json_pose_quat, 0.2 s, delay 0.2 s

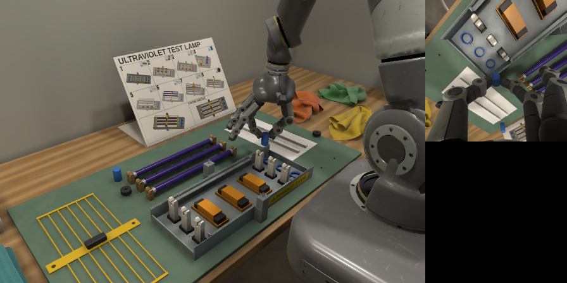R 460 -219 112, 5 4 -100, 72 69 6, 14, tips 0 -19 175, 30 97 175, 0 18 178, -30 101 174. Base. Camera -7 495 565, 59 -63 -50, -72 -69 1
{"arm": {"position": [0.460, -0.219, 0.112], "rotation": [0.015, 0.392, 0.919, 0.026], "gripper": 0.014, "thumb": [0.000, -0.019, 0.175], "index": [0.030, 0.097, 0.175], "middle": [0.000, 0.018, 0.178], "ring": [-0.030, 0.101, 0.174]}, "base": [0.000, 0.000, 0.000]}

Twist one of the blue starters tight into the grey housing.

{"arm": {"position": [0.394, -0.216, 0.087], "rotation": [0.011, 0.404, 0.914, 0.026], "gripper": 0.000, "thumb": [0.000, 0.007, 0.162], "index": [0.030, 0.095, 0.176], "middle": [0.000, -0.025, 0.153], "ring": [-0.030, 0.098, 0.175]}}
